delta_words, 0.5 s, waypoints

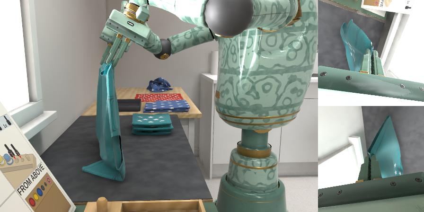R -204 55 1106, -47 87 -14, 85 49 19, 3. L -124 36 794, -47 88 -13, -88 -47 -4, 4. Base. Camera 1180, 0 20 98, 100 1 0

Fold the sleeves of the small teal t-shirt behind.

R right 51 down 53 away 10 tipaway 1 cw 1 tipright 4 close 3 L right 52 down 53 away 10 tipaway 1 cw 1 tipright 4 close 3 B500500500
